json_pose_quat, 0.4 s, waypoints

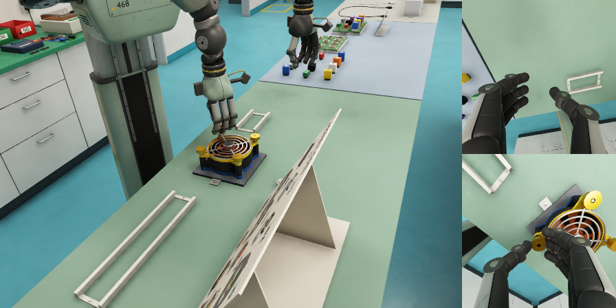R 405 35 89, 2 -1 -100, 98 -22 2, 22, tips 0 -21 145, 23 14 146, 0 19 147, -23 15 146. L 370 395 162, -1 -2 -100, 10 -99 2, 34, tips 0 27 145, 23 -25 147, 0 -25 147, -23 -25 146. Base. Camera 1149 -475 573, -68 49 -54, 62 78 -8
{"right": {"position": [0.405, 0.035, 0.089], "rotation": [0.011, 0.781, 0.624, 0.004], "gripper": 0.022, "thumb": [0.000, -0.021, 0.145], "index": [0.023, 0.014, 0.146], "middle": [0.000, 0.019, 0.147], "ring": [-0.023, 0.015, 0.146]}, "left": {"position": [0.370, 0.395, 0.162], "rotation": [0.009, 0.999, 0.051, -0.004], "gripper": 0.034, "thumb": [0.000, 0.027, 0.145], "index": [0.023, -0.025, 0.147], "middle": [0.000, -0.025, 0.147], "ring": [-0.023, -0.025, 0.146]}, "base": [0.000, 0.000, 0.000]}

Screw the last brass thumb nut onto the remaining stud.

{"right": {"position": [0.406, 0.034, 0.087], "rotation": [0.010, 0.742, 0.671, 0.004], "gripper": 0.006, "thumb": [0.000, -0.007, 0.139], "index": [0.023, 0.008, 0.144], "middle": [0.000, 0.008, 0.143], "ring": [-0.023, 0.010, 0.144]}, "left": {"thumb": [0.000, 0.026, 0.145], "index": [0.023, -0.024, 0.146]}}
